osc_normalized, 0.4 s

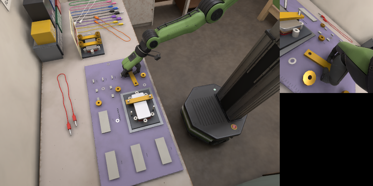R 707 -55 7, 2 0 -100, 98 21 2, 8, tips 18 30 106, 18 63 109, 6 43 64, -10 41 57. Base. Camera 777 477 728, -11 -50 -86, -98 21 1

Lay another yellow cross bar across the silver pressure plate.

[0.001, 0.001, 0.005, 0.000, 0.000, 0.000, 0.62, -0.001, -0.032, 0.003, -0.006, 0.043, -0.006, 0.000, -0.001, 0.031, 0.000, -0.002, 0.025, 0.000, 0.000, 0.000]
